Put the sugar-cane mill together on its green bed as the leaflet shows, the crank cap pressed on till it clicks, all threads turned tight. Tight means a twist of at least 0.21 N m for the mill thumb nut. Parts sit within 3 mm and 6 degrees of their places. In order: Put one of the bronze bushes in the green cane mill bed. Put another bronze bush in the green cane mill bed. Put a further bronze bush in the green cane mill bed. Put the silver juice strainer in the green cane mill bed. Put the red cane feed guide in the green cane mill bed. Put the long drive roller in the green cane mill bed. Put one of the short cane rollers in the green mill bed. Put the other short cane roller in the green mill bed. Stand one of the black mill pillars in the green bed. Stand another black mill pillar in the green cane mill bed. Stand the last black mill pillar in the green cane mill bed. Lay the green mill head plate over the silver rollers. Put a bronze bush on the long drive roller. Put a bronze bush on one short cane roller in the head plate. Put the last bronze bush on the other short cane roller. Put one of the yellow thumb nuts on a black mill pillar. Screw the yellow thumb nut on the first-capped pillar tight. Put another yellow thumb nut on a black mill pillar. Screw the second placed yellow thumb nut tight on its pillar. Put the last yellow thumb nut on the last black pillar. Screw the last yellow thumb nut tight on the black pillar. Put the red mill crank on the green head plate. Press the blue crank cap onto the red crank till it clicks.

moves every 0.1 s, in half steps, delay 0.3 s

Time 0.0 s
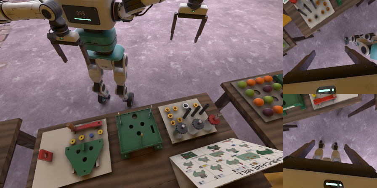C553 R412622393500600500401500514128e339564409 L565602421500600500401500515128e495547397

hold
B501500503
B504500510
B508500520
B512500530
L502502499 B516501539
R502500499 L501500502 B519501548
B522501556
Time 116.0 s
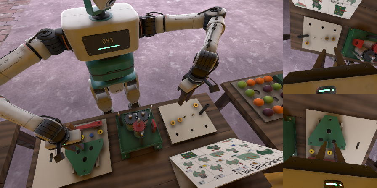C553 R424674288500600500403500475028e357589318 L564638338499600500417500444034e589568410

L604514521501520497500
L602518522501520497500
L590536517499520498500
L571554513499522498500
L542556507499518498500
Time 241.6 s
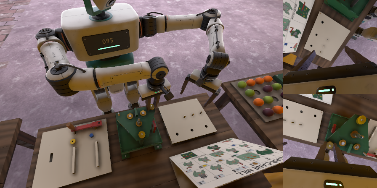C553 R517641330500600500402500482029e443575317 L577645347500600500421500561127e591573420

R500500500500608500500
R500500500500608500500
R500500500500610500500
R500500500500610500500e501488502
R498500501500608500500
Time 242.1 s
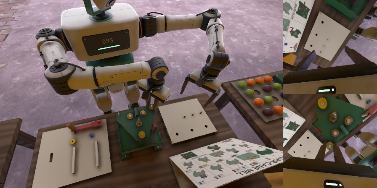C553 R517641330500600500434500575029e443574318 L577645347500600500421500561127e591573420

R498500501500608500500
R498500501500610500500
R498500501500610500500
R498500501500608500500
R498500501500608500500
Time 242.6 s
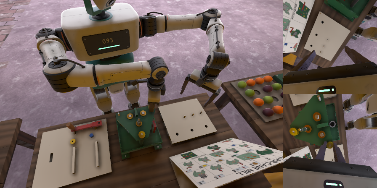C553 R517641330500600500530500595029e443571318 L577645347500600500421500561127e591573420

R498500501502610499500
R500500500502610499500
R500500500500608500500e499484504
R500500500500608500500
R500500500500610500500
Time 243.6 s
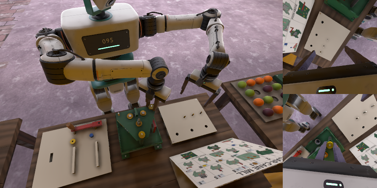C553 R517641330500600500563500423029e444564320 L577645347500600500421500561127e591573420

R500500500500504500500
hold
hold
R500500500500500500510
R500500500500500500507
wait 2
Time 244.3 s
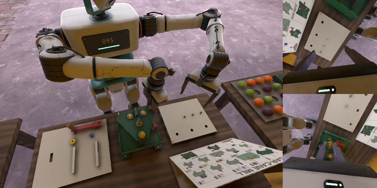C553 R517641330500600500547500412029e444563320 L577645347500600500421500561127e591573420

R500500500500492500500
R500500500500454500500
R500500500500414500500
R500500500500394500500
R500500500500392500500
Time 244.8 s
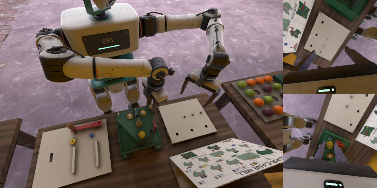C553 R517641330500600500560500420036e444564320 L577645347500600500421500561127e591573420

R500500500500392500500
R500500500499390498500
R500500500499390498500
R500500500500392500500
R500500500500392500500
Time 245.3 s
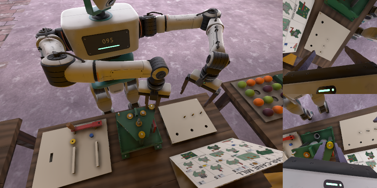C553 R517641331500600500598500519036e443567319 L577645347500600500421500561127e591573420

R500500500500390500500
R500502500500390500500
R500500500500392500500
R501500502500392500500
R500500500500392500500
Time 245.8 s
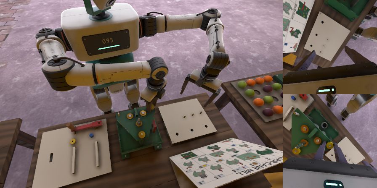C553 R517641330500600500544500590036e443571318 L577645347500600500421500561127e591573420

R500500500500392500500
R500500500500390500500
R500500500500390500500
R500500500500392500500
R500500500500392500500
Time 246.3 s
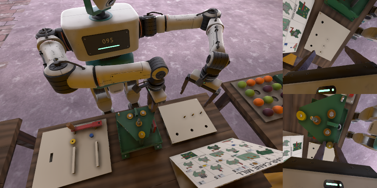C553 R517641331500600500446500584036e443573318 L577645347500600500421500561127e591573420

R500500500500390500500
R500500500500390500500
R500500500500392500500
R500500500500392500500
R500500500500392500500
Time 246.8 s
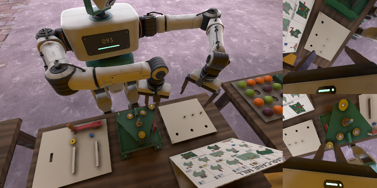C553 R517641331500600500401500487036e443575317 L577645347500600500421500561127e591573420

R500500500500392500500
R500500500500390500500
R500500500498390501500
R500500500498398501500
R500500500500438500500
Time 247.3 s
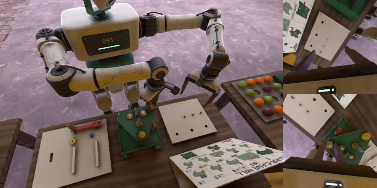C553 R517641330500600500460501408036e443576317 L577645347500600500421500561127e591573420

R500500500500478500500
hold
R500500500500500500464
hold
hold
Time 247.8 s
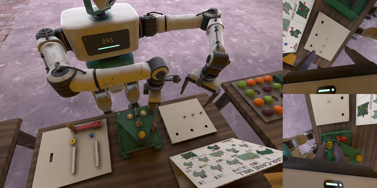C553 R517641331500600500498500400036e443577317 L577645347500600500421500561127e591573420

hold
hold
hold
R500500500500508500500
R500500500500546500500
R500500500500588500500
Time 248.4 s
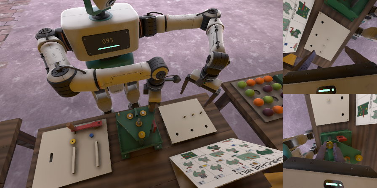C553 R517641330500600500497500400028e443577317 L577645347500600500421500561127e591573420

R500500500500606500500
R500500500500610500500
R500500500500610500500
R500500500500610500500
R500502500500610500500
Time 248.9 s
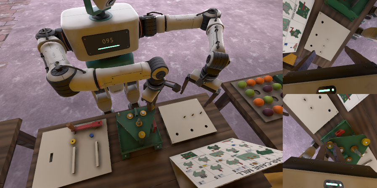C553 R517641330500600500423500437028e443576317 L577645347500600500421500561127e591573420

R500502500500610500500
R500502500500610500500
R500502500500610500500
R500502500500610500500
R500502500500610500500
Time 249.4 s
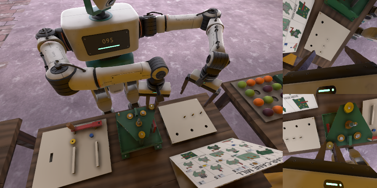C553 R517641330500600500406500534028e443575318 L577645347500600500421500561127e591573420

R500502500500610500500
R498502501500610500500
R498502501500610500500e501486502
R498502501500610500500
R498502501500610500500
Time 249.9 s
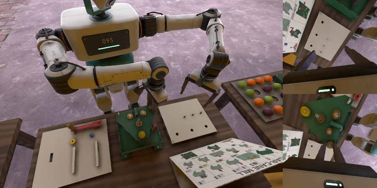C553 R517641330500600500482500598028e443573318 L577645347500600500421500561127e591573420

R498502501500610500500
R498502501500610500500
R498502501500610500500
R498502501500610500500
R498502501500610500500
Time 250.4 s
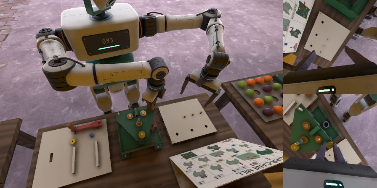C553 R517641330500600500576500566028e443570318 L577645347500600500421500561127e591573420

R498502501500610500500
R501502502500612500500
R500502500500614500500
R499502498500606500500
R497500499500568500500
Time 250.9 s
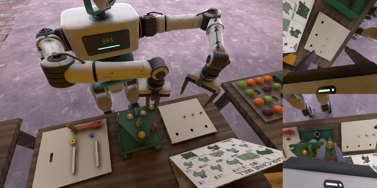C553 R517642331500600500598500480030e443567319 L577645347500600500421500561127e591573420

hold
R500500500
hold
R500500500500508500500
R500500500500526500500
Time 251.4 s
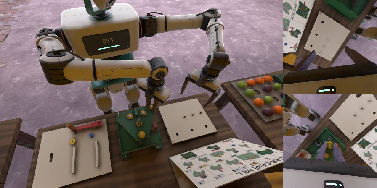C553 R517642330500600500577500436027e443565320 L577645347500600500421500561127e591573420

R500500500500542500500
R500500500500532500500
R500500500500516500500
hold
hold
R500500500500528500500
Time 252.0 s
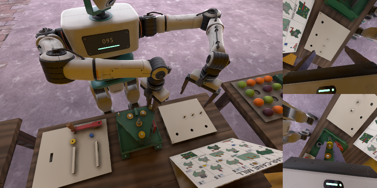C553 R517642330500600500563500423027e443564320 L577645347500600500421500561127e591573420

R500500500500546500500
R500500500500536500500
hold
hold
R500500500500506500500
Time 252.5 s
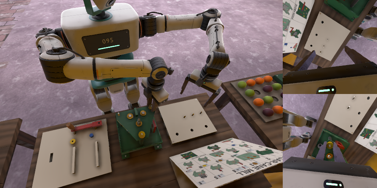C553 R517642330500600500548500412028e444563320 L577645347500600500421500561127e591573420

hold
hold
R500500500500506500510
R500500500500504500508
hold
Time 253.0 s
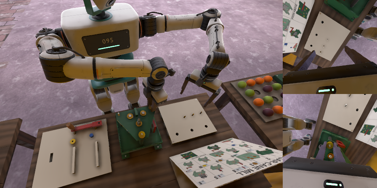C553 R517642330500600500545500411028e444563320 L577645347500600500421500561127e591573420

hold
hold
hold
R500500500500494500500
R500500500500458500500
R500500500500418500500
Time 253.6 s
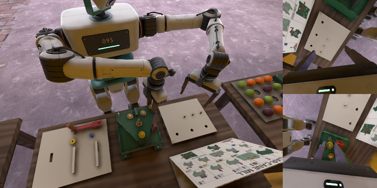C553 R517642330500600500544500410036e444563320 L577645347500600500421500561127e591573420

R500500500500400500500
R498500501500396500500
R500500500500396500500
R500500500500396500500
R500500500500396500500
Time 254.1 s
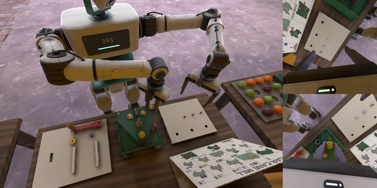C553 R517642331500600500595500470036e443566319 L577645347500600500421500561127e591573420

R500502500500396500500
R500500500500396500500
R500500500500396500500
R500500500500396500500
R500500500500396500500
